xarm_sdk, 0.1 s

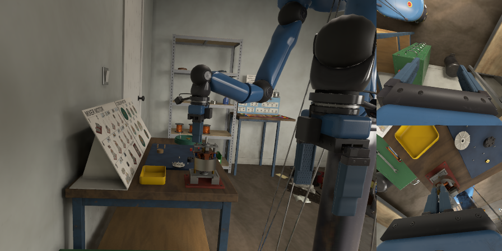R 487 16 165, 0 0 -100, -42 -91 0, 9. L 346 510 201, 0 0 -100, 0 100 0, 94. Base. Camera 589 848 350, -8 -98 -16, -100 7 6
right.set_servo_cartesian([486.8, 15.6, 165.0, 179.8, 0.0, -24.8])
right.set_gripper_position(81)
left.set_servo_cartesian([345.6, 510.3, 201.0, 179.9, 0.0, 180.0])
left.set_gripper_position(850)
base.move(0.0, 0.0, 0.0)

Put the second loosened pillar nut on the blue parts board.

right.set_servo_cartesian([486.9, 15.6, 165.8, 179.8, 0.0, -25.1])
right.set_gripper_position(0)
left.set_servo_cartesian([345.6, 510.2, 200.9, 179.9, 0.0, 180.0])
base.move(0.0, -0.1, 0.0)
